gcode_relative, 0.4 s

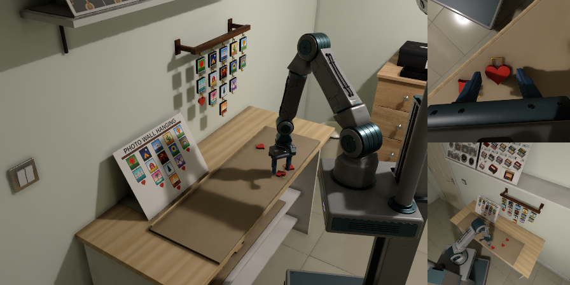R 315 -233 44, 0 1 -100, 86 50 0, 59. Base. Camera 388 1290 1061, 13 -85 -50, -99 -14 -1

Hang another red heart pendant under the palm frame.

G91 G1 X-0.9 Y-2.3 Z-17.0 A0.1 B0.0 C-2.5 S58.9
